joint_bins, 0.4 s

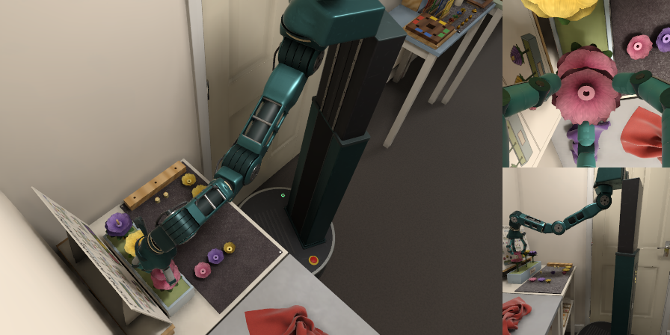R joints -38 53 59 -31 -85 -132, 578 325 214, -1 0 -100, -97 25 1, 56, tips 0 -36 152, 32 18 152, -31 18 152. Torso joints 732. Base. Camera 535 765 1249, -23 -53 -81, -94 34 5

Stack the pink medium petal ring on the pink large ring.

127 127 126 128 130 130 71 128 128 128 128 128 128 128 128 128 128 128 128 128
